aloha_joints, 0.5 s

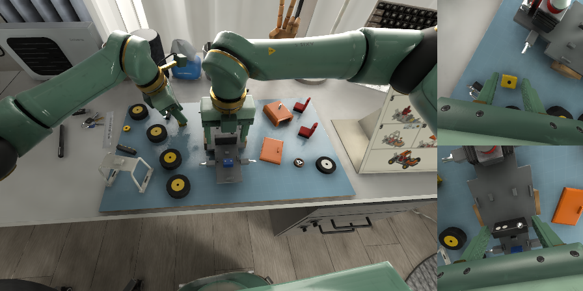R joints 103 26 -93 106 -127 104 53, 490 -76 70, 0 0 -100, -9 -100 0, 76. L joints 86 20 -71 79 -131 94 -52, 614 37 50, 7 -34 -94, -98 -21 0, 42. Torso joints 180. Base. Head -9 56. Camera 211 -12 459, 55 -9 -83, -16 -99 0
[1.507, 0.354, -1.247, 1.376, -2.284, 1.637, -0.914, 0.38, 1.806, 0.460, -1.631, 1.856, -2.208, 1.820, 0.922, 0.69, 0.180, 0.000, 0.000, 0.000, -0.163, 0.977]

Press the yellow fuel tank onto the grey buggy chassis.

[1.467, 0.346, -1.256, 1.354, -2.293, 1.592, -0.915, 0.20, 1.915, 0.551, -1.574, 1.883, -2.189, 1.943, 1.076, 0.38, 0.180, 0.000, 0.000, 0.000, -0.162, 0.977]
